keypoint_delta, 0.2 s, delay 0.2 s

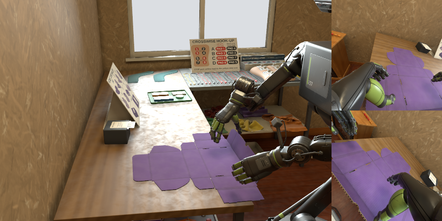R 253 588 1234, 11 99 4, -90 12 -42, 96, tips 15 -12 123, 21 106 124, 4 106 125, -13 107 122, -28 104 102. L 260 579 969, -12 63 77, 94 -18 29, 52, tips 15 -13 124, 21 -80 125, 4 -80 125, -12 -81 122, -28 -83 109. Base. Camera 1447, -1 36 93, 100 2 0

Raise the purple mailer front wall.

R487519497455513517495489469t500500500i500500499m500500501r500500499l501500500 L416511481468424538501480519t500500500m500499500r500500500 B500500500
